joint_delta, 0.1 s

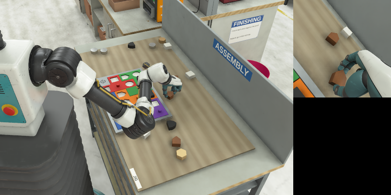R joints -5 43 93 13 -64 54, 410 -533 35, 0 0 -100, 72 -69 0, 33, tips 15 22 124, 23 71 125, 6 70 125, -10 40 63, -21 40 57. Torso joints 449. Base. Camera -692 -485 1021, 73 5 -68, 6 -100 0

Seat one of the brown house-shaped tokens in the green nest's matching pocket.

R500500500500500500485t501509498i500496499m500495499r500500496l500500498
